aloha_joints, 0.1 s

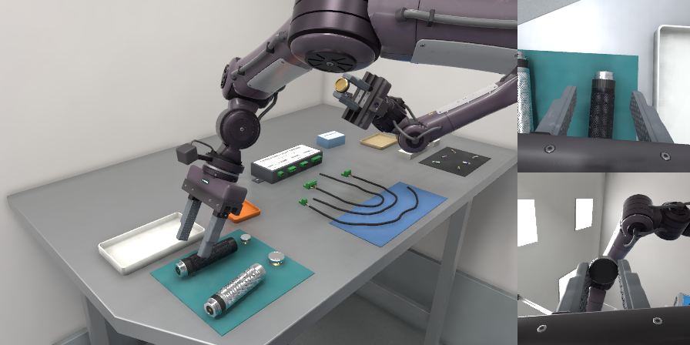R joints 66 13 -107 52 69 50 -164, 561 102 274, -8 88 46, 13 47 -87, 28. L joints 98 40 -127 67 -77 -7 31, 555 463 61, -2 47 -88, 100 6 1, 55. Torso joints 734. Camera 2 756 472, 72 -56 -41, -62 -79 0
[1.713, 0.698, -2.220, 1.165, -1.339, -0.117, 0.548, 0.50, 1.147, 0.225, -1.865, 0.903, 1.208, 0.870, -2.856, 0.26, 0.734]

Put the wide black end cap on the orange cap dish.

[1.806, 0.750, -2.177, 1.264, -1.381, -0.041, 0.552, 0.48, 1.150, 0.227, -1.866, 0.906, 1.207, 0.868, -2.856, 0.00, 0.733]
